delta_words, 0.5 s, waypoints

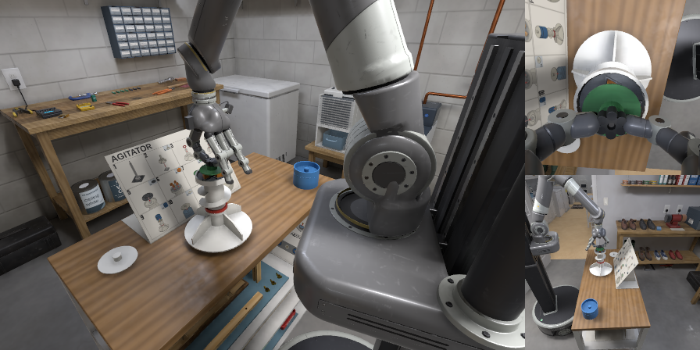R -150 347 685, 0 100 0, 80 0 -60, 23, tips 0 -25 157, 30 108 170, 0 21 159, -30 94 176. Base. Camera 605, -1 49 87, 100 1 0

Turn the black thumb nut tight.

R left 1 up 1 away 1 cw 18 close 14t500505498i500501500m500492496r500500500 B500500500
